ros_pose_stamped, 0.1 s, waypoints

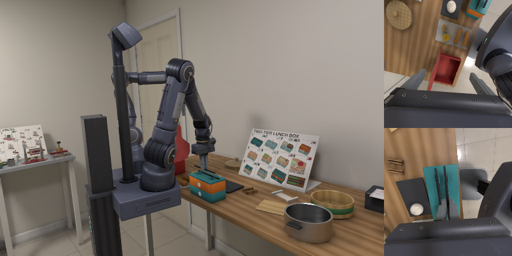R 315 -125 155, 0 0 -100, -99 -11 0, 6. L 356 239 382, 0 0 -100, -93 -36 0, 110. Base. Camera -331 -1223 559, 47 87 -16, 88 -48 -5
right_pose: {position: {x: 0.3148, y: -0.1252, z: 0.1551}, orientation: {x: 0.743, y: -0.669, z: 0.001, w: 0.002}}
right_gripper: {position: 0.0064}
left_pose: {position: {x: 0.3556, y: 0.2386, z: 0.3822}, orientation: {x: -0.825, y: 0.566, z: 0.001, w: 0.000}}
left_gripper: {position: 0.1100}
base: {forward: 0.0000, left: 0.0000, turn_left: 0.000}

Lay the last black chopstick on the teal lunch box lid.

right_pose: {position: {x: 0.3151, y: -0.1249, z: 0.1246}, orientation: {x: 0.743, y: -0.669, z: 0.001, w: 0.002}}
right_gripper: {position: 0.0041}
left_pose: {position: {x: 0.3554, y: 0.2382, z: 0.3824}, orientation: {x: -0.825, y: 0.565, z: 0.002, w: 0.002}}
base: {forward: 0.0000, left: 0.0004, turn_left: 0.000}
